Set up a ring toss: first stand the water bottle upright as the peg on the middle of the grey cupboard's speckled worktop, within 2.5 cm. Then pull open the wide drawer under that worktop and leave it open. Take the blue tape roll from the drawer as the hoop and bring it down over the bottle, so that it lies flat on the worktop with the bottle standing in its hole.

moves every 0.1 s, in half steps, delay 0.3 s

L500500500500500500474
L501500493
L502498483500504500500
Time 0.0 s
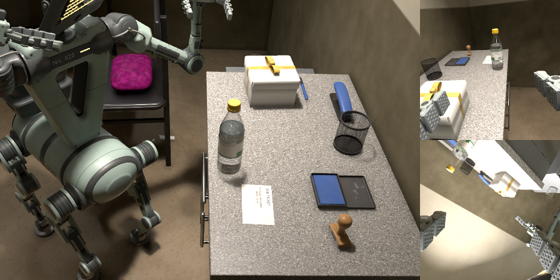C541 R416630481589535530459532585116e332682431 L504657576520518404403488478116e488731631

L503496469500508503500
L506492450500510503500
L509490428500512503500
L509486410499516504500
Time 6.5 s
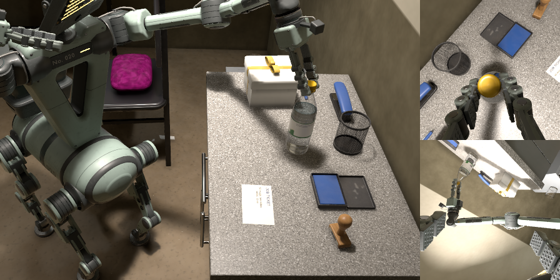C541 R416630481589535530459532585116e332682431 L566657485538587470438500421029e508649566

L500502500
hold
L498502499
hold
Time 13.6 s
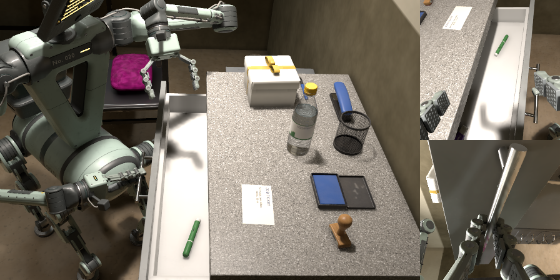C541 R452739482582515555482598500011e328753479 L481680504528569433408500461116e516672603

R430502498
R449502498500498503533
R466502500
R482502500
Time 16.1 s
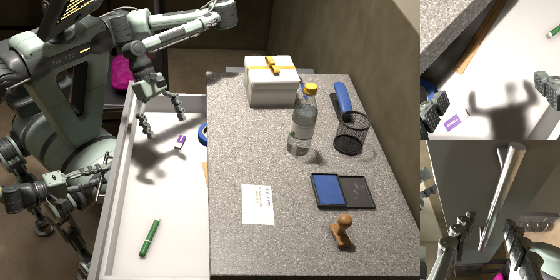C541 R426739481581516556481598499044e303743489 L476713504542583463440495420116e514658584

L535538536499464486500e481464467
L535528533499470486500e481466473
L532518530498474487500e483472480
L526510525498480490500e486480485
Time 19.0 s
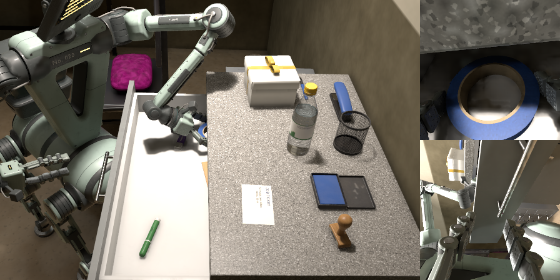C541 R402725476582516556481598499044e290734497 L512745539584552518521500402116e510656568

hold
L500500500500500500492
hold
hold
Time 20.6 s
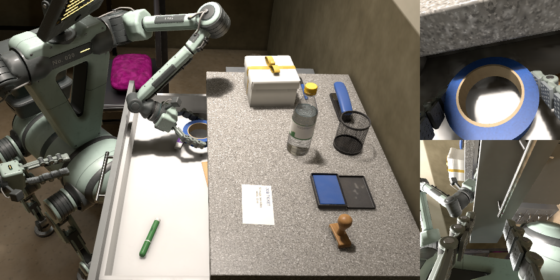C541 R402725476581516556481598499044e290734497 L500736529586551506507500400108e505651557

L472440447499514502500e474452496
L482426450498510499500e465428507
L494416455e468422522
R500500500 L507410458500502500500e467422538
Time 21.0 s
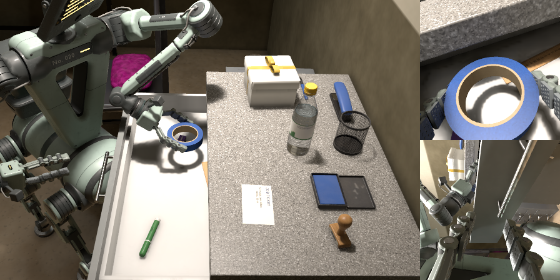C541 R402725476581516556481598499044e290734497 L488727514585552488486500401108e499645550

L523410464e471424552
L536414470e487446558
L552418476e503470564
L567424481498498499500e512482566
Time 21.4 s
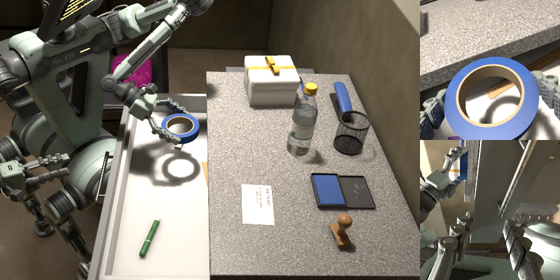C541 R402725476581516556481598500044e291734497 L486709504584552484481500402108e491629555

L574428485e513488561
R500500500 L578428486e513492559
L580428487e514500551
L580428487e517510541
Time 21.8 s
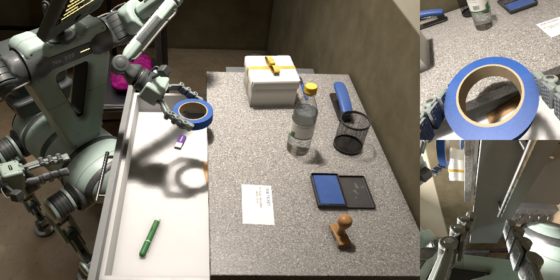C541 R402725476581516556481598500044e291734497 L497691498584552485482500402108e491620568

L580428487498498499500
L580430487
L578430486
L578432486
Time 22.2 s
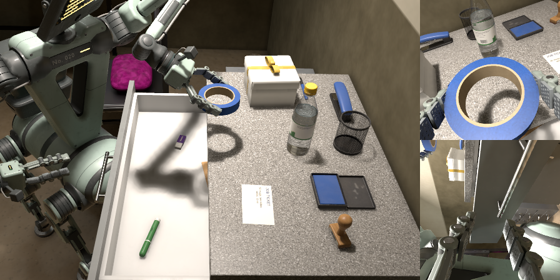C541 R402725476581516556481598500044e291734497 L515675495584552485482500402108e495620580

L580440484500500497500
L581448486500498497500e499502492
L583464484e500504487
L581476483
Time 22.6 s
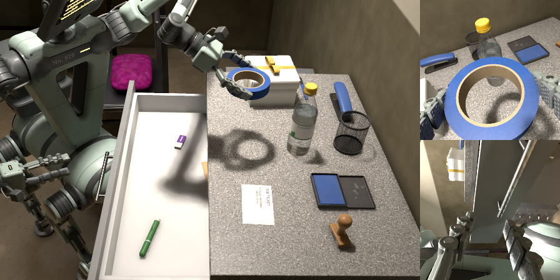C541 R402725476581516556481598499044e291734497 L533660491584552486483500401108e496621584

L581490483
L577500485
L567504487
L553504488
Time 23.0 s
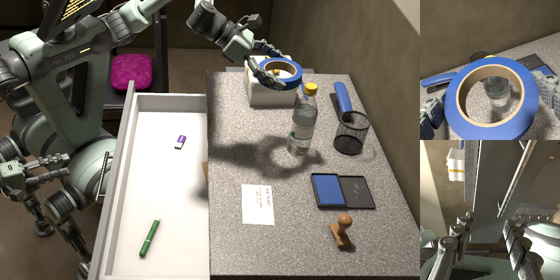C541 R402725476582516556481598499044e290734497 L552651488584552487485500401108e497623581

L535502490
L519504493500500500500
L508502497
hold
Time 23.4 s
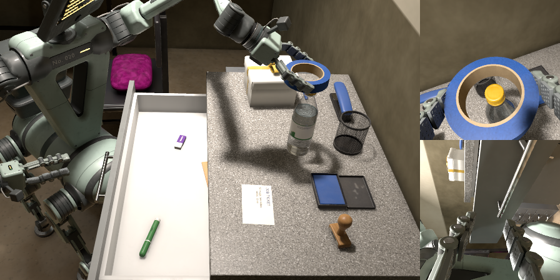C541 R402725476581516556481598499044e290734497 L567651485585552487484500401108e499627577

hold
hold
hold
L500506500
L500516500
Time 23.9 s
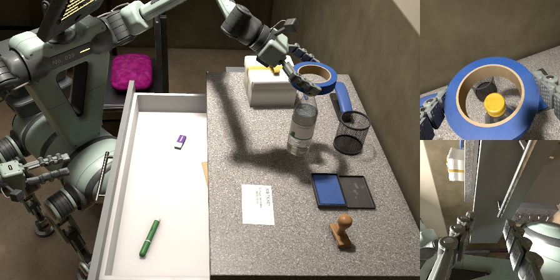C541 R402725476581516556481598500044e291734497 L570651484585552487484500401108e499628575

L500530500
L498544499
L500556500e509512502
L500566500e510514504
L500570500e513520500
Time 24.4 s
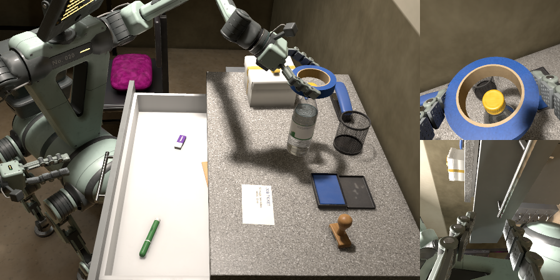C541 R402725476581516556481598499044e291734497 L570655484585552487484500401108e500629576

L500572500e514522499
L500574500e514524496
L500574500e512524495
L500574500
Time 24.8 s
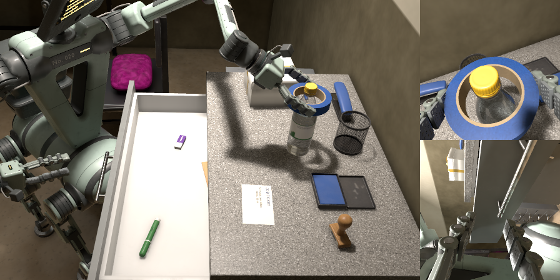C541 R402725476581516556481598499044e291734497 L570669484585551487484500401108e503633576

L500572500
L500572500e520542496
L500570500e521548497
L500564500e514536496
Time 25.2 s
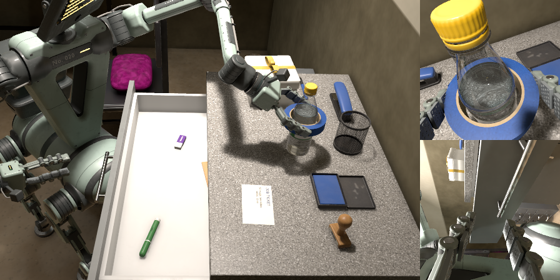C541 R402725476581516556481598500044e291734497 L570686484585551487484500401108e506638575

L499554502
L497540500
L500526500500500500510
L500516500
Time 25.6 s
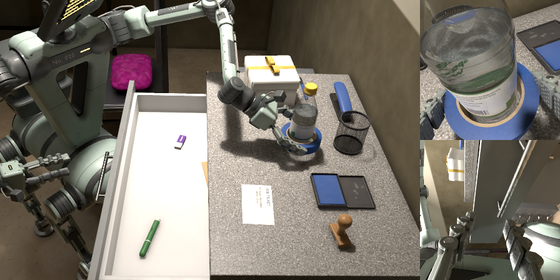C541 R402725476581516556481598499044e290734497 L570701484585552487484500401108e509647574

L500508500
hold
hold
L500500500
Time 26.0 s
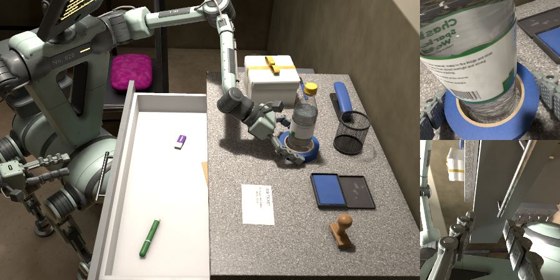C541 R402725476581516556481598500044e291734497 L570708484585551487485500401109e510650573

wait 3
L494498500
L489494501
L478488504
L468482507
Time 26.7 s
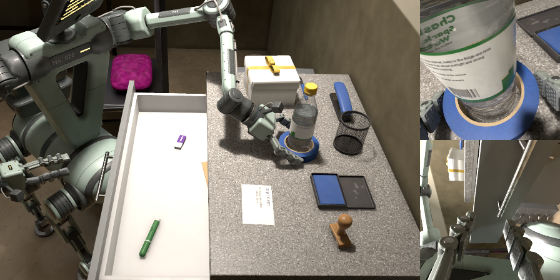C541 R402725476581516556481598499044e291734497 L570708484585552487484500401116e510651573

L454472508
L441464507e489468509
L431452509
L426446510
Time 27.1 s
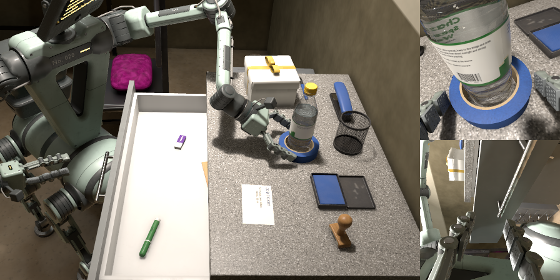C541 R402725476581516556481598500044e291734497 L564705485585551487484500401116e510649575

L431450509
L441458507
L458470506
L475480505
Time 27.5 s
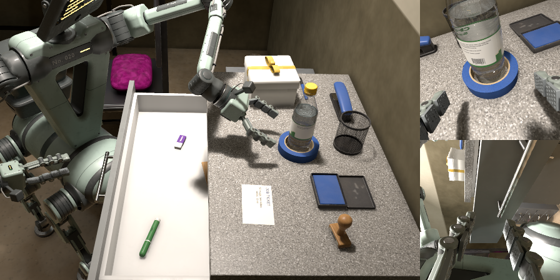C541 R402725476581516556481598500044e291734497 L548694488585551486484500401116e508641577

L487492502
hold
hold
hold
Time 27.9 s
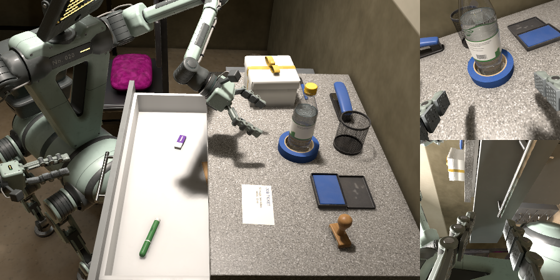C541 R402725476581516556481598499044e291734497 L540688489585551486484500401116e506637578

hold
hold
hold
hold
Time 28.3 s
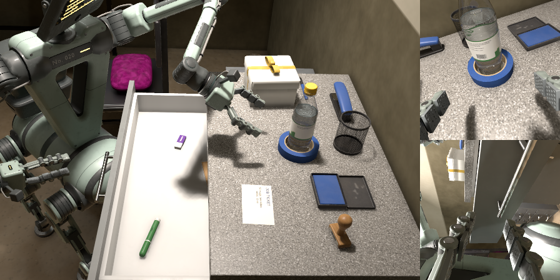C541 R402725476581516556481598499044e291734497 L540688489585552487484500401116e506637578

hold
hold
hold
hold
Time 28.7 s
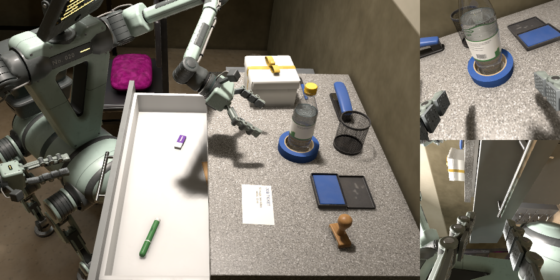C541 R402725476581516556481598499044e291734497 L540688489585552487484500401116e506637578

done
